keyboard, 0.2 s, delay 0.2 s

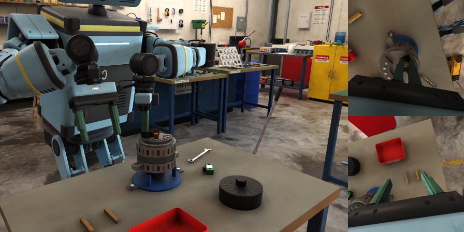R -176 236 681, 24 92 -32, -79 -1 -62, 74. L -93 300 933, 0 100 0, 3 0 100, 12. Base. Camera 485, 0 27 96, 100 -1 0

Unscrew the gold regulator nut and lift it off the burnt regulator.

L> w1 q24 x12
